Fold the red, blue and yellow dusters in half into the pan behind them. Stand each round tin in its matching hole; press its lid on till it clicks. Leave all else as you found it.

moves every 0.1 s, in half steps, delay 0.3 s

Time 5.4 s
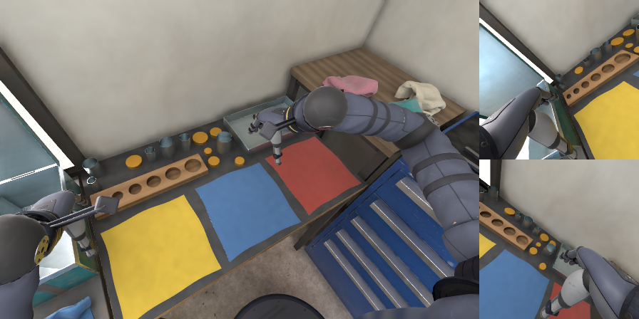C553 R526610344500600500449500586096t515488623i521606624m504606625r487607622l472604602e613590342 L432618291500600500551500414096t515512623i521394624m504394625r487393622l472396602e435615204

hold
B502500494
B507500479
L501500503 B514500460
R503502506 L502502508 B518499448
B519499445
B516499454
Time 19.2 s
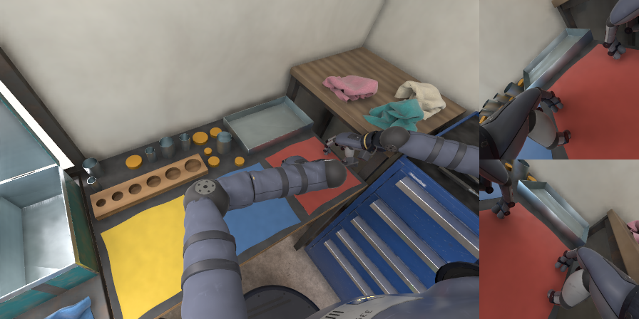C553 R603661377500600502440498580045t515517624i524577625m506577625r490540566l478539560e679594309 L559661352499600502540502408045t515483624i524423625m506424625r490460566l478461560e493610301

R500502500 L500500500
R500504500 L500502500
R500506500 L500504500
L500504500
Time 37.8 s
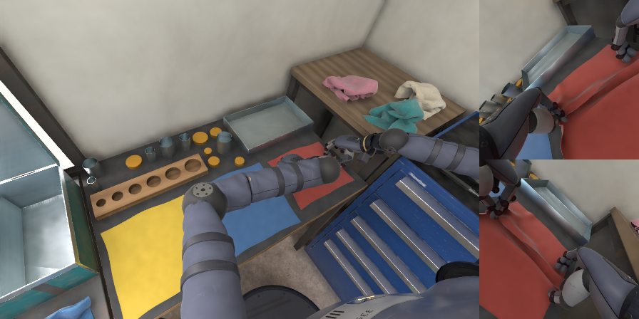C553 R602662375500600500439500580034t515523624i524572625m506571624r491540564l479539558e679595309 L557662354500600500540500408000t513444618i523456624m505440624r490457556l478458551e492611301

Rt499500500
Rt500508498i499494499m500494499r499501498l500501498
Rt501516496i499491498m500491498r499501498
Ri499491498r500501498l500501498
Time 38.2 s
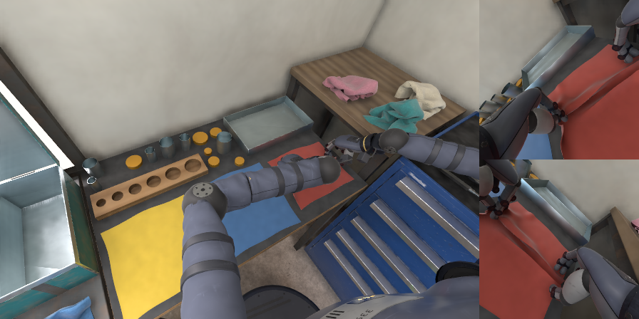C553 R602662375500600500439500580028t515526623i524570625m506569624r491540561l480539555e679595309 L557662354500600500540500408000t513444618i523456624m505440624r490457556l478458551e492611301

Rt501508498i500495499m500495499r500501497
Rt500499501i500499501m500499501l500501498
Rt499494503m500501502
Rt499493503i500502501r499501499
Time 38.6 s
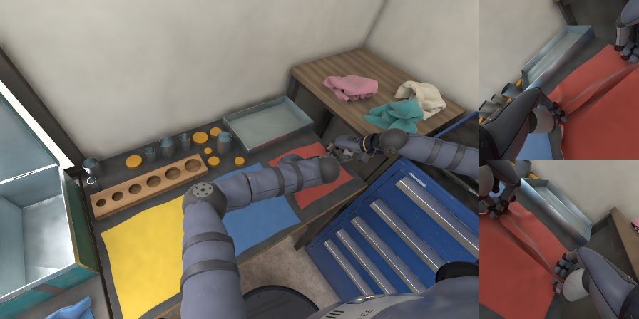C553 R602662375500600500439500580004t517541620i523560623m506560622r490541558l479540553e679595309 L557662354500600500540500408000t513444618i523456624m505440624r490457556l478458551e492611301

Ri501501501r500501500
Rr500500501l500500501
Rt499497501r500500503l500499502
Rm500500501r500499503l500499503
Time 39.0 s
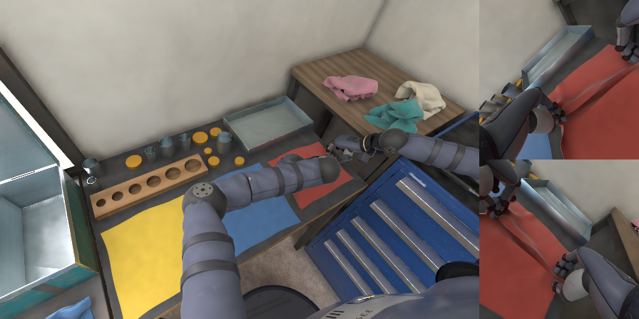C553 R602662375500600500439500580012t516535623i523562625m506561624r490542557l479541552e679595309 L557662354500600500540500408000t513444618i523456624m505440624r490457556l478458551e492611301

Rt500502500i499497500m500498500r500499503l501499503
Rt501509497i499494498m500495498r500500501l501500501
Rt501514496i499492498m500492497r500501498l500501498
Rl500501498
Rr500501497l500501498
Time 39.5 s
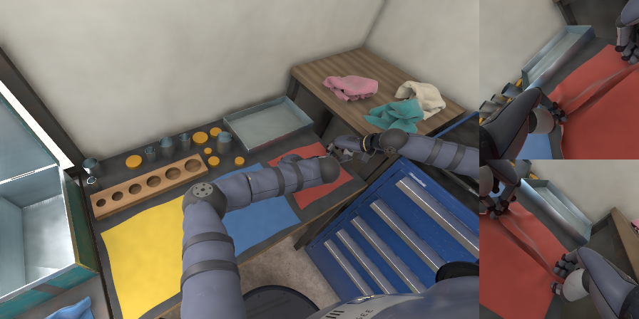C553 R602662375500600500439500580011t515534623i523561625m506560625r490541561l479540555e679595309 L557662354500600500540500408000t513444618i523456624m505440624r490457556l478458551e492611301

Rt501507498i499495499m500496499r500501497l500501498
Rt501508498m500495499
Rt501508497
Rt501509497i499494498m499494498l500500499
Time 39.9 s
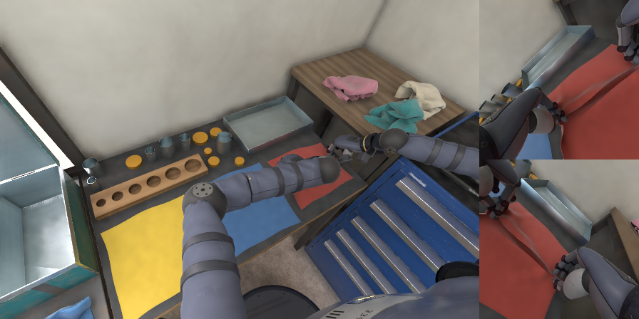C553 R602662375500600500439500580000t516542622i523557624m506556623r490542558l478541553e679595309 L557662354500600500540500408000t513444618i523456624m505440624r490457556l478458551e492611301

Rt501510497i499493498
hold
Rt500510496
Rt500511496i499492498m500494498
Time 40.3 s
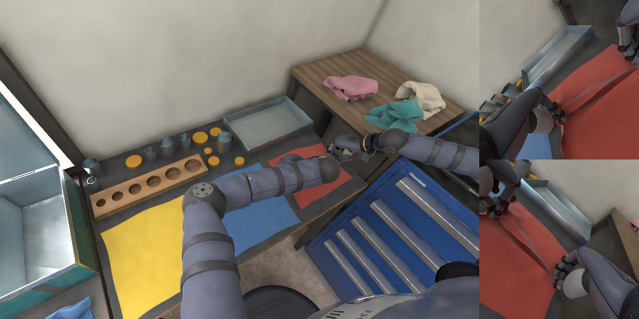C553 R602662375500600500439500580000t516542622i523556625m506554624r490543556l478542551e679595309 L557662354500600500540500408000t513444618i523456624m505440624r490457556l478458551e492611301

hold
hold
R500500500t500512495i499492497m500494497 L501498498
R500496500 L501494498
R500490500 L501490498
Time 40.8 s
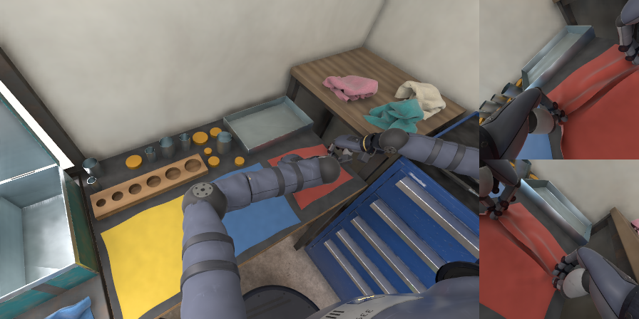C553 R602662375500600500439500580000t516541623i523555625m506553624r490543556l478542551e679595309 L557662354500600500540500408000t513444618i523456624m505440624r490457556l478458551e492611301

R500486500 L498486499
R498482499m500494497 L498482499
R497482501 L500482500
R499482502 L500482500
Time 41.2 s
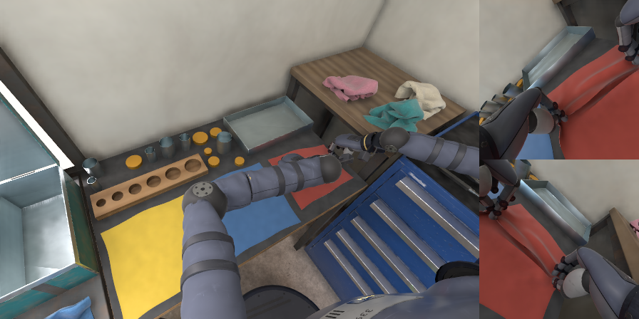C553 R602660376500600500439500580000t517541623i524555625m506553624r490543556l478542551e680594309 L557660354500600500540500408000t513444618i523456624m505442623r490457556l478458551e492610301

R502484501 L500484500
R500484500 L500484500
R499488502 L501488498i496510494
R499492502 L501492498
